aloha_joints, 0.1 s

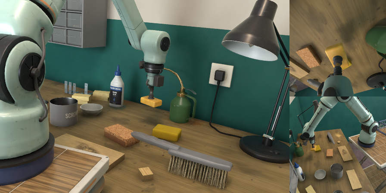R joints -3 40 -17 104 17 38 -81, 769 -209 112, 0 0 -100, 84 -53 0, 0. Camera -117 -438 385, 92 26 -28, 30 -95 8
[-0.056, 0.692, -0.291, 1.821, 0.300, 0.669, -1.414, 0.00]

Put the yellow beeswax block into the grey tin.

[-0.163, 0.627, -0.303, 1.911, 0.296, 0.648, -1.331, 0.00]
